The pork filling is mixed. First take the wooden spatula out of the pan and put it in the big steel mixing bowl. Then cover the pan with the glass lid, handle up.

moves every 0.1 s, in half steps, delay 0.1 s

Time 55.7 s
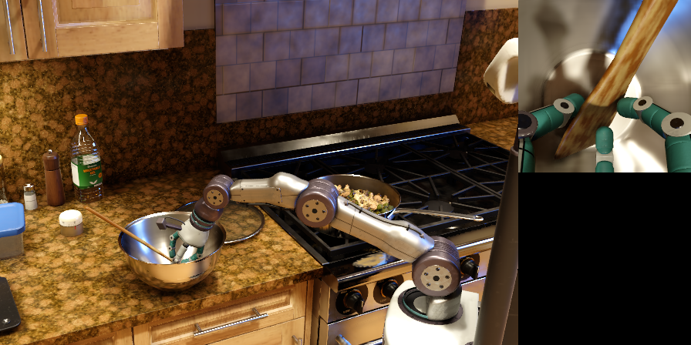C524 R450704579453587512524500597034t500473623i519511622m481511623e533654559

R505492503
R509482502
R514470498
R520450497
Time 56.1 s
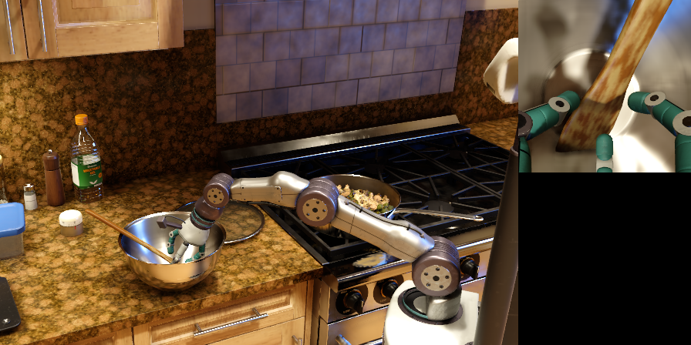C524 R450703579453587512524500597043t500471623i524514623m476514623e533653559

R526430497
R534412497
R537404498502498499500
R537410514508490500500
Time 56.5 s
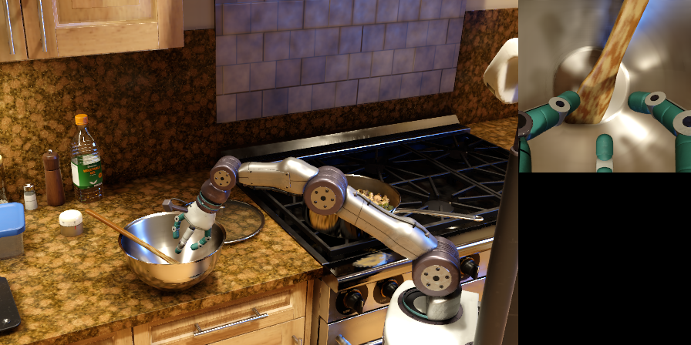C524 R455690578453587512524500597044t500471623i524514623m475514623e538645558

R536428533515482502500
R531458550521478502500
R523484560524474504500
R518500564526474503500
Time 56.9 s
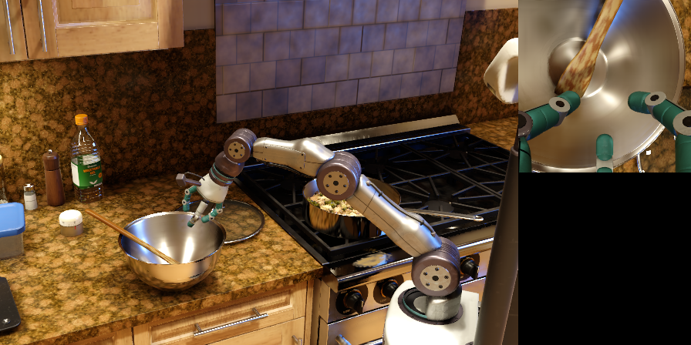C524 R462675583450585515513491599044t500471623i524514623m475514623e544637559

R518502564527474501500
R518500564529474500500
R518500564529474500500
R518502564529476500500
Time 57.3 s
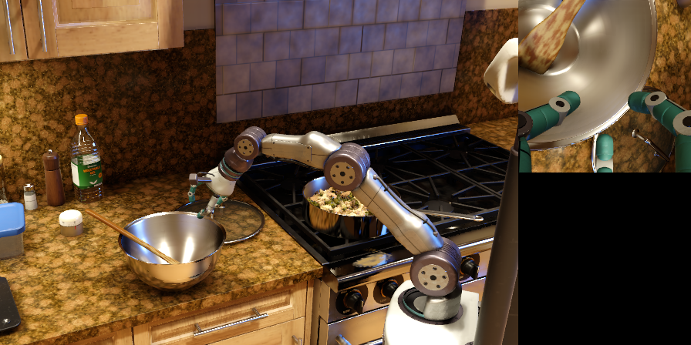C524 R464675595446581521495471596044t500471623i524514623m475514623e549634563

R518502564531476498500
R518500564530476496500
R517500562530478496500
R517502562530478496500
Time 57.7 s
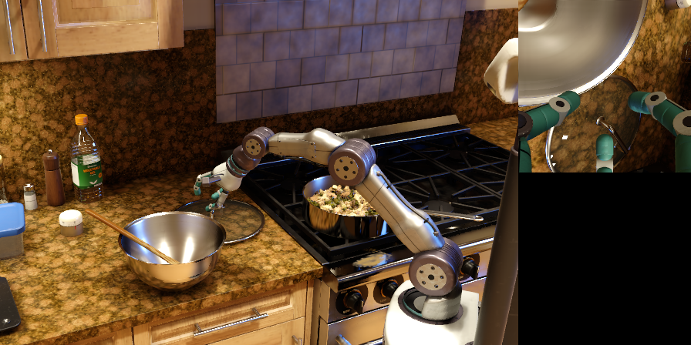C524 R467675608443577529478452585044t500471623i524514623m475514623e551633566

R517502562532478495500
R517502562531478493500
R517504560531480493500
R517512560531480493500
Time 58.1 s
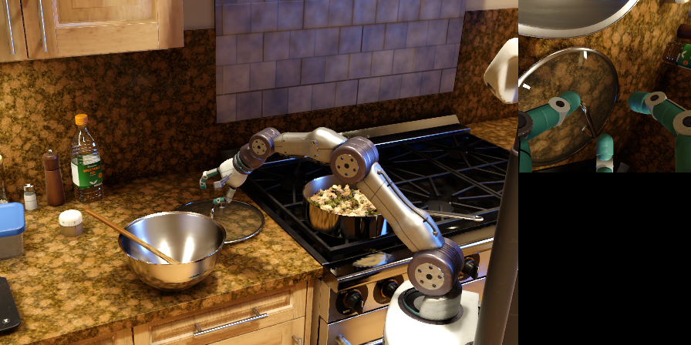C524 R470676620441572536464436568044t500471623i524514623m475514623e553633570

R516522558531480491500
R519534559532480489500
R518542557532482489500
R516544558530482489500
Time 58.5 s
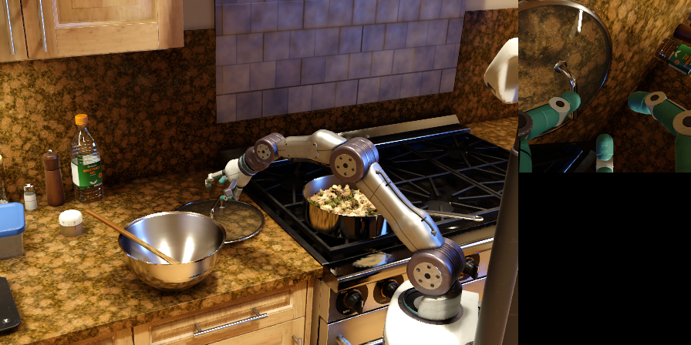C524 R473680632440567543451426546044t500471623i524514623m475514623e554635575

R516544556530484489500
R514538550528486490500
R514532544524488491500
R512528534520490490500
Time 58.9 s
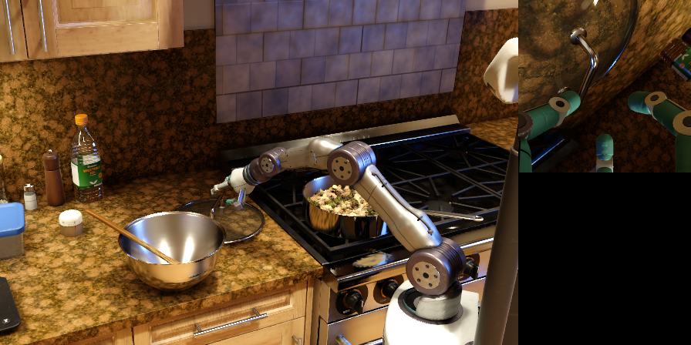C524 R475689644439562550441423523044t500471623i524514623m475514623e553639580

R509520526515492494500
R506512515510496497500
hold
R504498501500500500500
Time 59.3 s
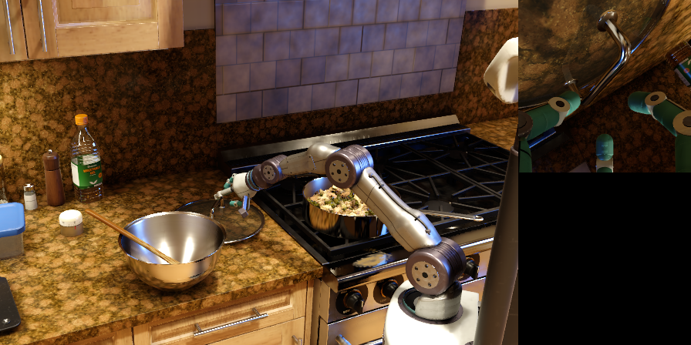C524 R477694649439559553436424511044t500471623i524514623m475514623e553643583

hold
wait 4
R501498498
hold
hold
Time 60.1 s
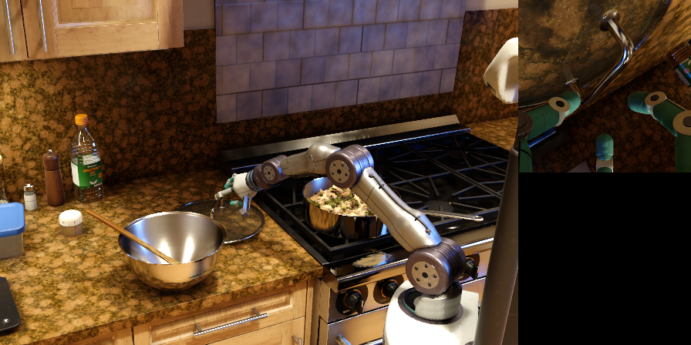C524 R477694649439559553436424511044t500471623i524514623m475514623e553642583

hold
R490510509499502502500
R476522517497504505500
R467532524498504507500
R468532526497504505500
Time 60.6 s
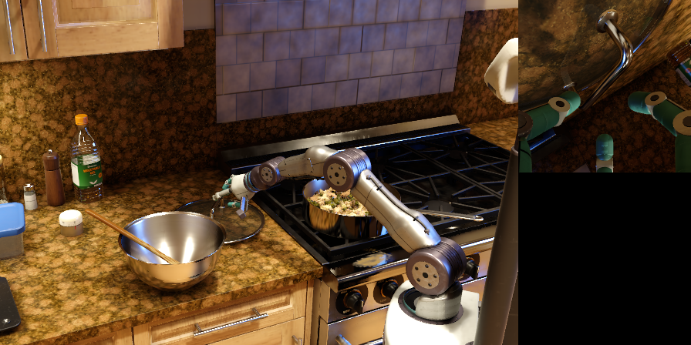C524 R474696651439558553437423512044t500471623i524514623m475514623e551646584

R473526522
R480518518501500502500
R490510509
hold
